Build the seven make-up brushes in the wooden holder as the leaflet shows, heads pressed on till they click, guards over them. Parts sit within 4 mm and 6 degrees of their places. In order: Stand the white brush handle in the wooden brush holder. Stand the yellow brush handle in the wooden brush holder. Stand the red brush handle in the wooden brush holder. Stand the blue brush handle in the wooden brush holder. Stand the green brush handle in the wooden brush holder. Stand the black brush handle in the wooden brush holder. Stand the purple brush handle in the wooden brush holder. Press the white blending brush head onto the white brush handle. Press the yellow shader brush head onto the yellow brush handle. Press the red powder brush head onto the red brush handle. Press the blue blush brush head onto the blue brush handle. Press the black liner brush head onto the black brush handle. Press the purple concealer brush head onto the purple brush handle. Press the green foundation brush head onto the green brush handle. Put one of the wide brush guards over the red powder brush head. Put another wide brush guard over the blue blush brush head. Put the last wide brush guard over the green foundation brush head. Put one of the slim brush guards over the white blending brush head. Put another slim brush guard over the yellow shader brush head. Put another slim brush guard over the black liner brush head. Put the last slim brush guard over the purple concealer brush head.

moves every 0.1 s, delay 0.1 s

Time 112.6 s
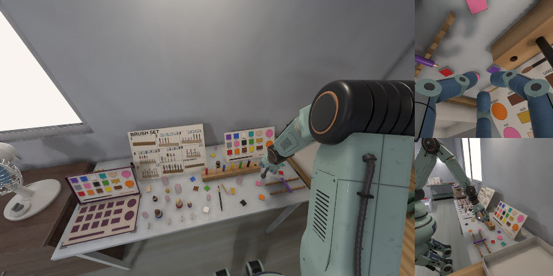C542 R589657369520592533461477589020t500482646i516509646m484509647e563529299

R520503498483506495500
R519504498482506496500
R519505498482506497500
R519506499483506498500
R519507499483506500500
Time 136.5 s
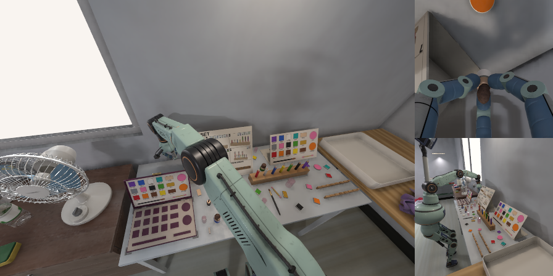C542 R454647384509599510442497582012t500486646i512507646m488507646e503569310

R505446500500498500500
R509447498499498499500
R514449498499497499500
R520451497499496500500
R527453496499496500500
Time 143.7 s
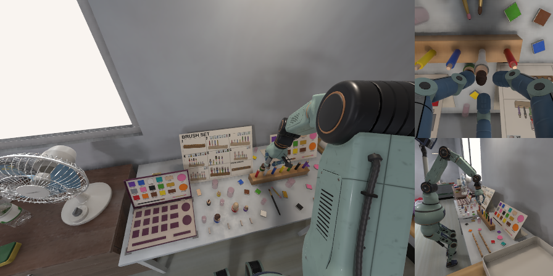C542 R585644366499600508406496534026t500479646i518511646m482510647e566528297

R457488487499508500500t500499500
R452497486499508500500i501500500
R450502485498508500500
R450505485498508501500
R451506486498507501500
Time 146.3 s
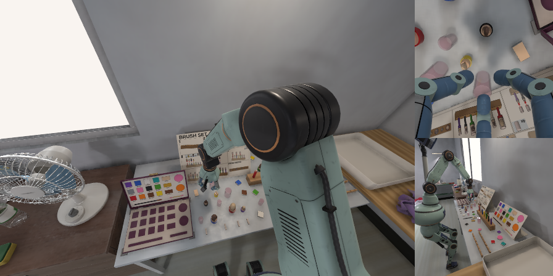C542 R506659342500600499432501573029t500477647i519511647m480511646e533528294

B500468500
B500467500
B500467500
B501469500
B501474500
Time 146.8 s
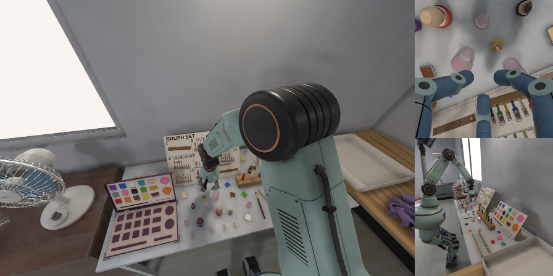C542 R506659342500600499432501573029t500477647i519511647m480511646e534528295

B500479500
B500486500
B500493500
hold
hold
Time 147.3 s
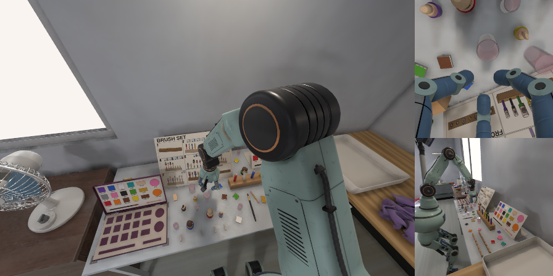C542 R506659342500600499432500573029t500477647i519511647m480511646e532528294

hold
hold
R499500500
R491501497
R481503493
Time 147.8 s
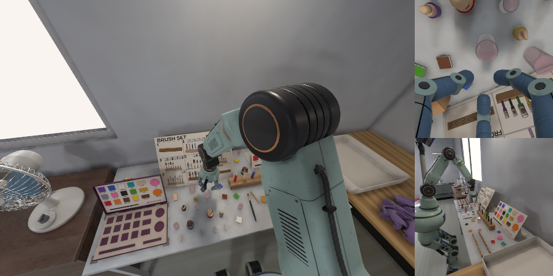C542 R505659342500600499432501573029t500477647i519511647m480511646e531528294

R471506490
R465510487
R467514488
R474517491
R485517495
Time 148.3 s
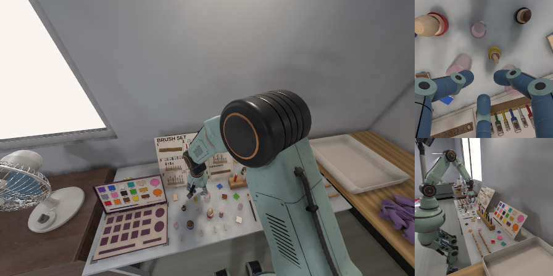C542 R491663337501600500432501573029t500477647i519511647m480511646e524532295

R494515498
R499509500501500501500
hold
hold
hold
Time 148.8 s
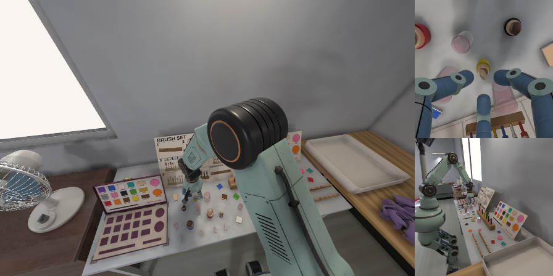C542 R487669335500600500432500573029t500477647i519511647m480511646e520536297

R500506499500502500500
R500512498499503500500
R500516499499502500500
R501517500500501500500
R500514500
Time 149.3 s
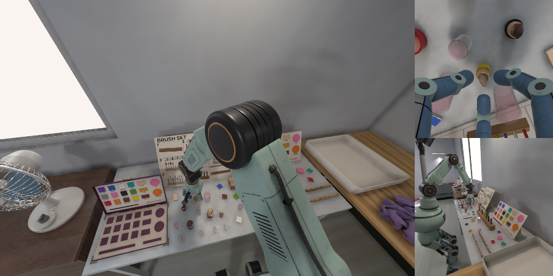C542 R487674335500600499434501575029t500477647i519511647m480511646e519538299

R500510500
R500506500
hold
hold
Rt500505500i495497500m504498500
hold
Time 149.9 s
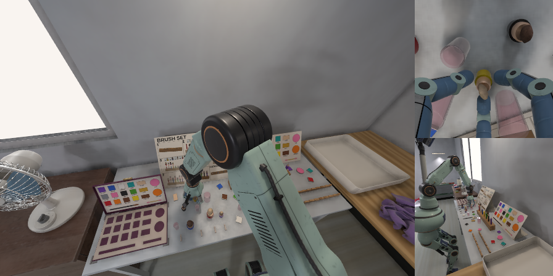C542 R487678335500600500434500575029t500477647i519511647m480511646e517541301

Rt500505500i495497500
Rt500505500i495497500m504498500
Rt500505500i495497500m504498500
Rt500505500i495497500m504498500
Rt500500499i499500499m502499500
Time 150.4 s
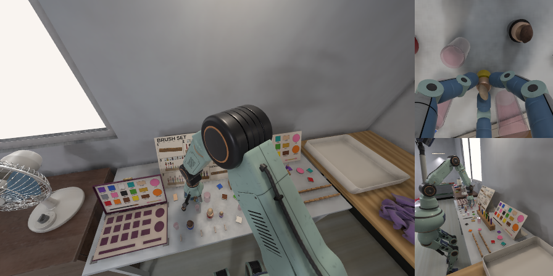C542 R487678335500600500434500575015t500485647i513507648m485508647e517541301

Rt500505497i493496496m505497497
R500500500t500509495i488493493m510494494
R500497500t500512495i485491491m514492492
R500494500t500508497i490494494m509495495
R500490500
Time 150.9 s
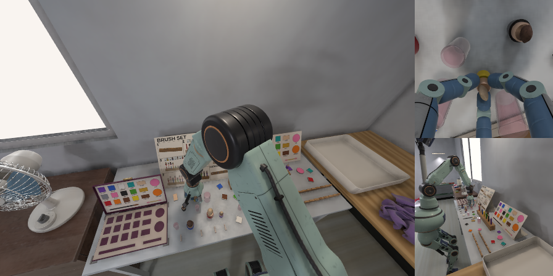C542 R487677335500600500434500575013t500486646i512507647m487508646e517540300

R500486500
R500486500
R500488500
R500494500
hold
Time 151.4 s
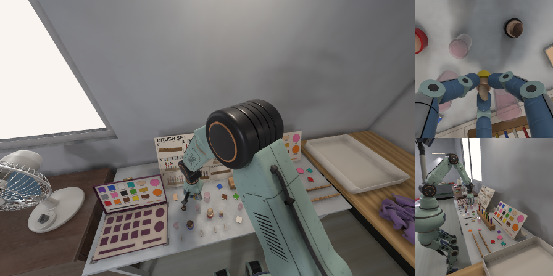C542 R487671335500600500434500575013t500486647i512507647m487508646e519536298

hold
R504487501500496500500t500512494i485491491m514492492
R510473503500491500500t500515492i482488488m517490489
R520466506500486500500i481488488m518490489
R530464509500483500500
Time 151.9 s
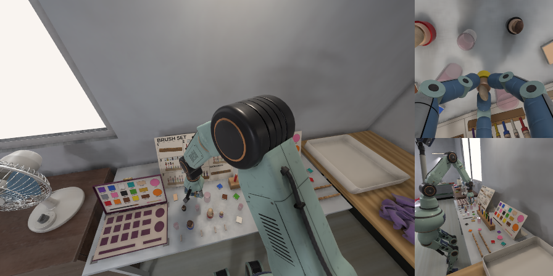C542 R489665336500600500430500571012t500486646i512507646m487508646e523533295

R538466512500481500500t500516491i479487485m520488487
R541471512499481499500t500518489i477486483m522487485
R544475513499482499500t500520488i474485481m524485483
R545477514500482499500
R547479515500481500500
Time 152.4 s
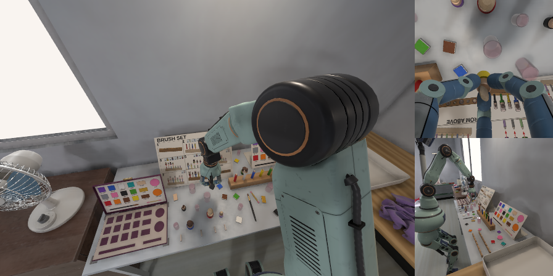C542 R512647342500600500408500540011t500487646i511507646m487508646e539521286

R548482515500481500500
R548484515500482499500
R548486515500482499500
R548488515500482499500
R549490515500481499500
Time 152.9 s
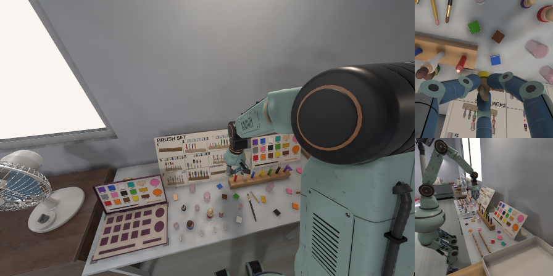C542 R535638350499600500400499510011t500487646i511507646m487508646e547519284

R547492515500481499500
R546495515500482499500
R546498515500481499500
R546501514500481499500
R543505513500481499500
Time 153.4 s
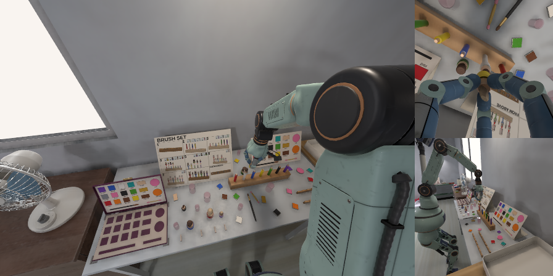C542 R561635358499600500403499475011t500487646i511507646m487508646e555520288

R538510512500482500500
R532517510501483500500
R525523508501484499500
R514524505500489499500
R505520502500494499500
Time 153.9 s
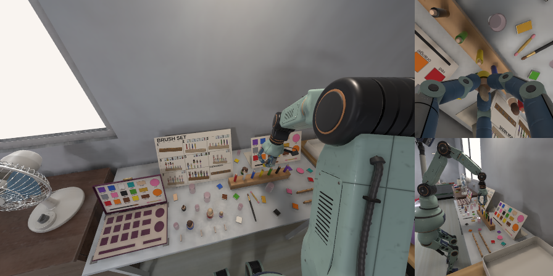C542 R581642364499600500417499444011t500487646i511507646m487508646e563527296

R501512500t500517491i478486484m522487485
Rt500513493i482489488m518489489
R500500499501500500500
hold
R500500500t500514493
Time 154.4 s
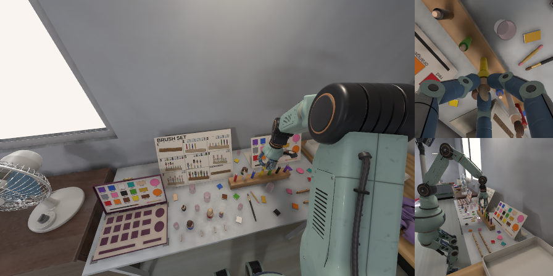C542 R582647364500600500420500440012t500486646i511506646m487508646e564529299

hold
R498503501500503500500
R497506501500505501500
R498506501
R499504501
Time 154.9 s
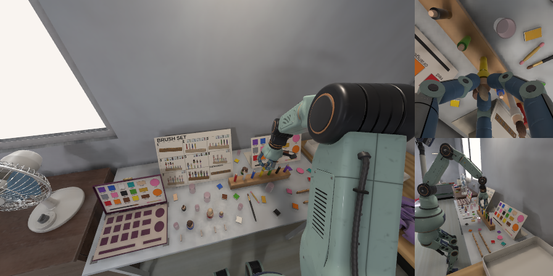C542 R582649364500600500418500443012t500486646i511506646m487508646e564530300

R499503500
R498503500
R498503501
R498503501
R499504500
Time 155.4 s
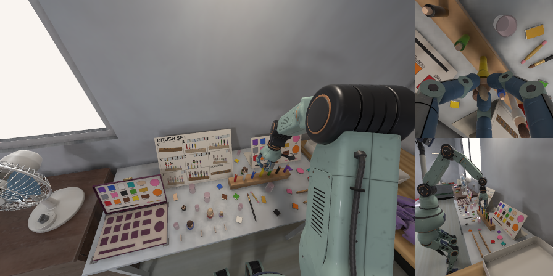C542 R581651365499600500418500443012t500486646i511506646m487508646e564531301

R501505499
R501507500
R501508500t500516492i479488487m520488487
R500509500t500518490i477487485m522486485
R500509500t500520488i475486482m524485482
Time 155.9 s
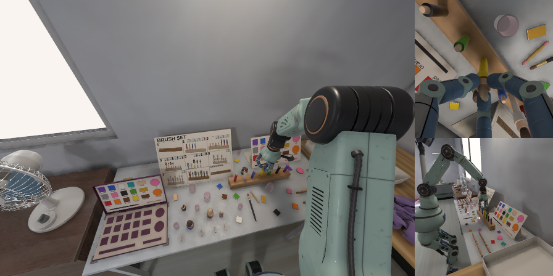C542 R581652365499600501418500443012t500486646i511506646m487508646e564531302

R500507500m524485483
Rt500520489
R500504500
R500501500
R500500500
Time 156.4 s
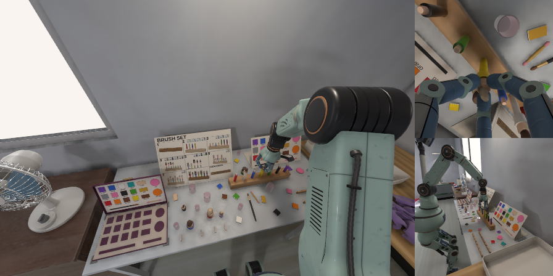C542 R581653365499600500418500443011t500486646i511506646m487507645e564532302

hold
Rt500518490i478487485m522486485
hold
Rt500514493i483490490m517489490
Rt500505498i494497497m506496497
Rt500499500i501500500m499500500
Rt500497500i502501500m497502500
Rt500495500i504502500m496502500
hold
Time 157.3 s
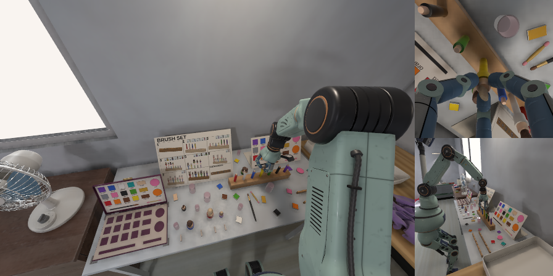C542 R581653365499600500418500443018t500483646i514507646m484509646e564532302

Ri503502500
Rt500498500i503502500
R500497500
R500486500m499501500
R497474498501501500500t500494500i506504500m495503500
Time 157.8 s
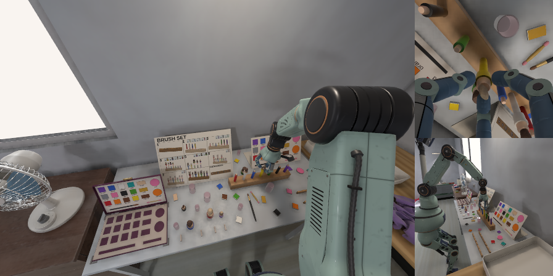C542 R581650365499600500418500443025t500479646i518510646m482510646e564530301

R484471489500502500500t500492500i507504500m493504500
R470475480500502500500
R460485474500502500500
R456494471499502500500
R454501470499502500500
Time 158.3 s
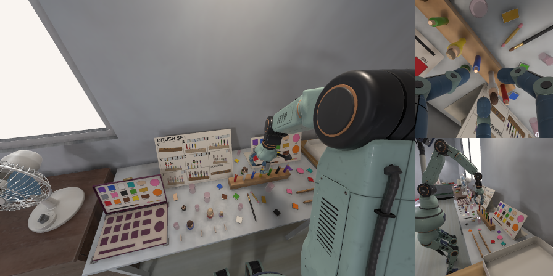C542 R567640356500600501416501446040t500472646i524514646m476514646e558522290

R454504470499502500500
R454505470499502500500
R455506471499502501500
R455508471500502501500
R456511471500502501500
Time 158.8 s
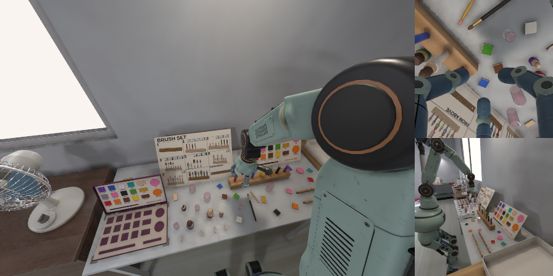C542 R542642340500600501414501450040t500472646i524514647m475514646e550517280

R455513471499502501500
R455515471499502501500
R457517472499502501500
R459520473499502501500
R462526476500502500500
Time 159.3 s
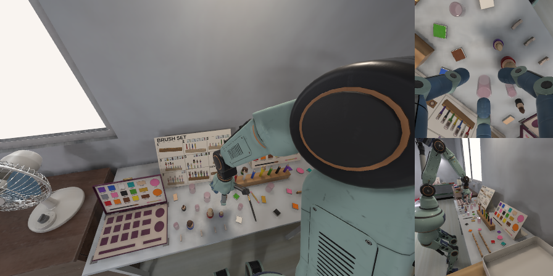C542 R515652322500600500412500453040t500472646i524514647m475514646e540517279

R468529481500502501500
R480527488
R492522494
R498513498
hold
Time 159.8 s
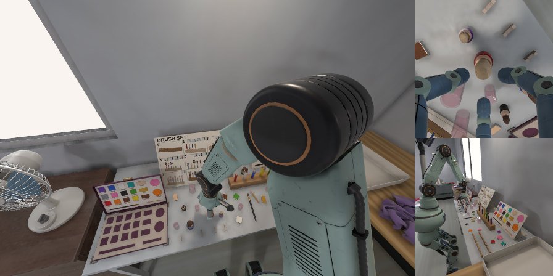C542 R506664316500600500411500455040t500472646i524514647m475514646e531522285

R500500500500500500500
hold
hold
R501508501
R501515502
R501520502500501500500
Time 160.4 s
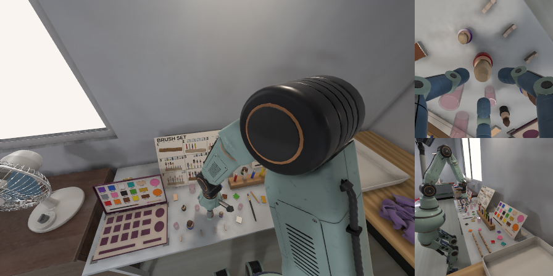C542 R506666316500600500411500455040t500472646i524514647m475514646e529525289

R500520501
R500519499
R500518499
R500514500
R500510500
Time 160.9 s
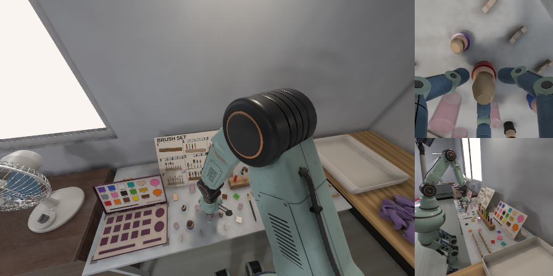C542 R506677316500600500410500456040t500472646i524514647m475514646e525532295

R500505500
hold
hold
Rt500504500i496498500m503498500
hold
Rt500504500i496498500
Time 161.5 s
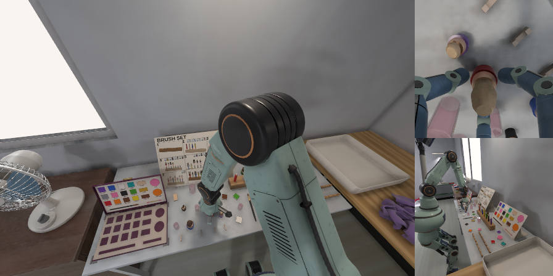C542 R506678316500600500410500456040t500472646i524514647m476514646e525533296

Rt500504500i496498500m503498500
Rt500504500i496498500m503498500
Rt500504500i496498500m503498500
Rt500499500i499500500m504498500
Rt500499500
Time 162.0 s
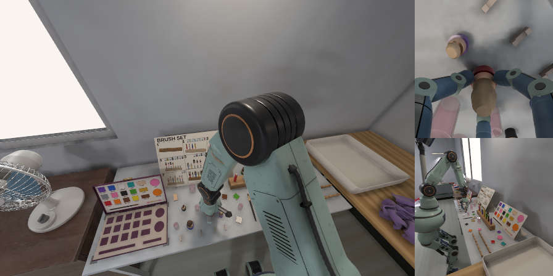C542 R506678316500600500410500456028t500477647i519511647m481510646e525533296

Ri501500500m501500501
Rt500505498i494496497m504498498
R500499500t500509497i489493495m508496496
R500496500t500506498i492495497m505497497
R500492500t500506498i492495497m506497497
R500488500t500507498i491494496m508496497
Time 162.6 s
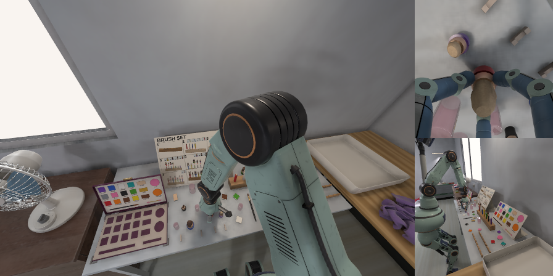C542 R506677316500600500410500456025t500479646i518511647m482510646e525531295

R500486500i490494495m508496496
R500486500t500507497
R500491500
R500496500
hold
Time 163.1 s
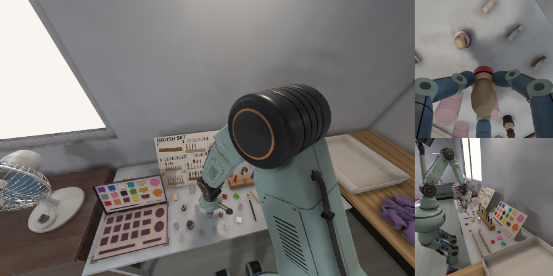C542 R506671317500600500410500456025t500479646i517511646m482510646e528528291

hold
R504496504500504500500t500511496i485491493m513493494
R509490509500508500500t500514494i482489490m517491491
R516481518500512500500i481488489
R522474525500515499500t500514493m517491491
R525472529500515499500
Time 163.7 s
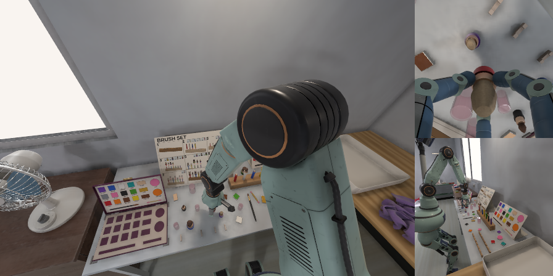C542 R510666321500600500406500466024t500480646i517511646m483509645e532525290

R526472530500514500500t500516492i479487487m520490489
R526472531500514500500t500518491i476485485m522488487
R527473530500514499500t500520490i474484483m524487485
R528474531500515499500
R528475533500515499500
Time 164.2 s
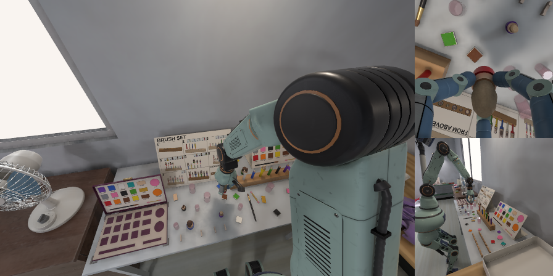C542 R526649339500600499400500496023t500480646i517511646m483509645e544520285

R528479533500516499500
R528484532500517499500
R524496527500515499500
R519507521500513499500t500517492i477486486m521489488
R510514512500509499500t500519491i475485484m523488487
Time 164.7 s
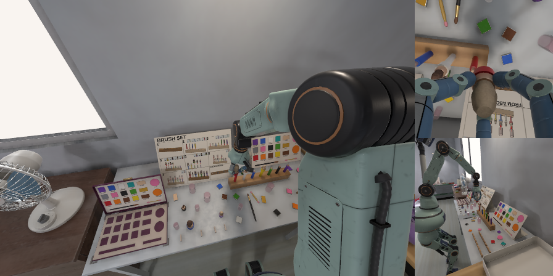C542 R540642354500600499403500523023t500480646i517511646m483509645e548522289

R504516505501505499500t500514494i481488490m517492492
R500510501
Ri482488489
hold
hold
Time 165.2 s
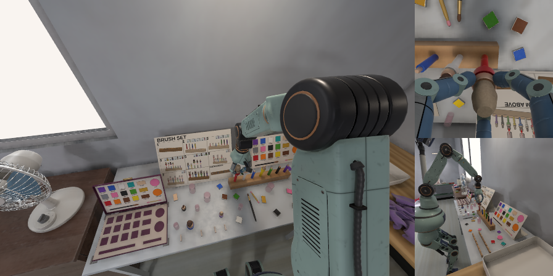C542 R542647357501600499405501531024t500480646i517511646m483510646e548525294

R501505499500500501500
R501509499501500502500
R500508500
R499505501
R499503501
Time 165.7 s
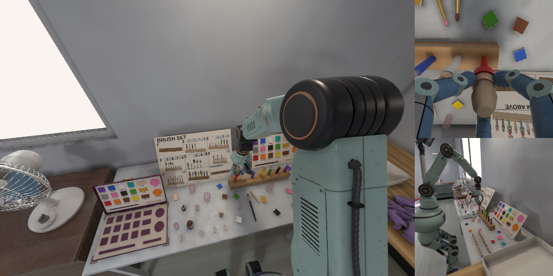C542 R542650357499600500405499531024t500480646i517511646m483510646e548526295

R500503502
R500504501
R500505499
R500506499t500515493i480487488m518491490
R500508499t500517491i478486486m521490488
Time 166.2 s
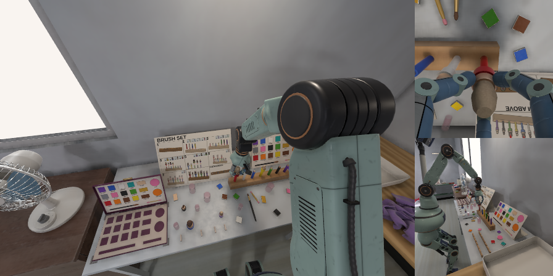C542 R542652358499600500405499531024t500480646i517511646m483510646e548527296

R500510499t500519490i475485484m523489486
R500509500t500520490i474484483m524488486
R500507500
Rm524486485
R500504499
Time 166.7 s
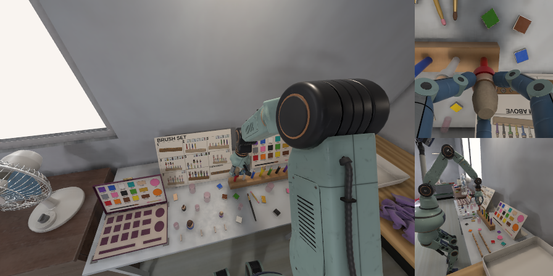C542 R542653358499600500405499531023t500481645i517511646m483510645e548527298

R500501499
R500500500
hold
Rt500517491i478486486m521489487
Rt500514493i481487489m518490490
Rt500510496i486491493m513493494
Rt500504499i495497498m505498498
Rt500499500i501501500m499501500
Rt500497500i502502500m498502500
Rt500496500i504502500m496502500
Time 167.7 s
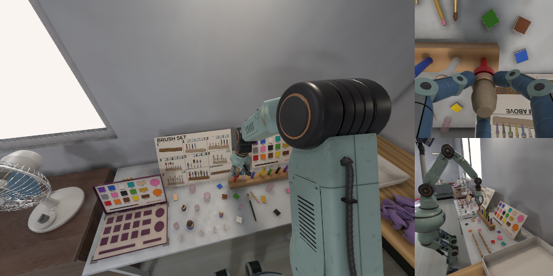C542 R542653357499600500405499531027t500479646i518512646m481510646e548527297

hold
Rt500498500
Rt500498500i502501500m498501500
R500498500t500498500i502500500
R500486500t500498500i502500500m498501500
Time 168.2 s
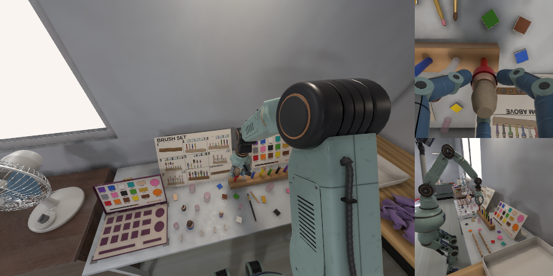C542 R542653357499600500405499531036t500474646i522514646m478512646e548527297

R499473499t500497500i502500500m498502501
R494464494
R487464488
R476477478
R465493470
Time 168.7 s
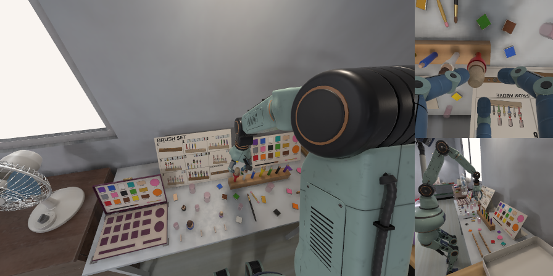C542 R538638353499600501405499532040t500471646i524514646m476514647e548521287

R461504466
R461509466
R462511465
R462512465
R462514466
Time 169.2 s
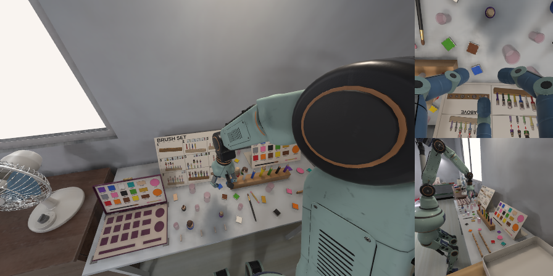C542 R515641333500600500405500531040t500471646i524514647m476514647e542516278

R462516467
R463517468
R463519467
R463521468
R465522469
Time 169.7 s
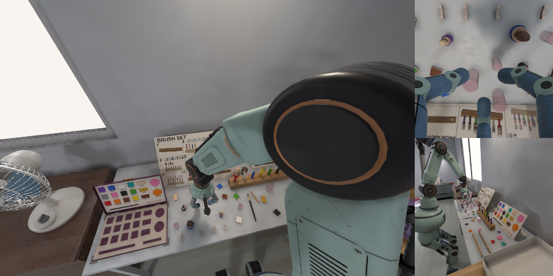C542 R496650317500600500405500532040t500471646i524514647m476514647e534518277

R468524472
R473526476
R482525485
R492520493
R498511498
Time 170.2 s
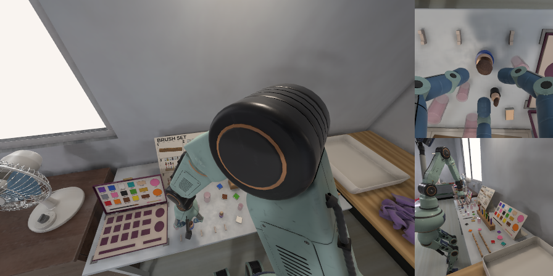C542 R483663304500600500405500532040t500471646i524514647m476514647e521524281

hold
hold
hold
R500501500500503500500
R500502500500506500500
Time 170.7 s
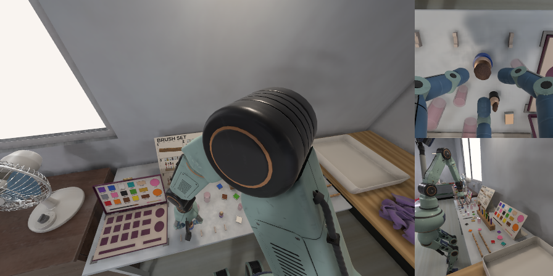C542 R482665304499600500405500532040t500471646i524514647m476514647e519526282

R500503500500507500500
R501503500500507500500
R501503501500507500500
R501504501500506499500
R500510500500505499500
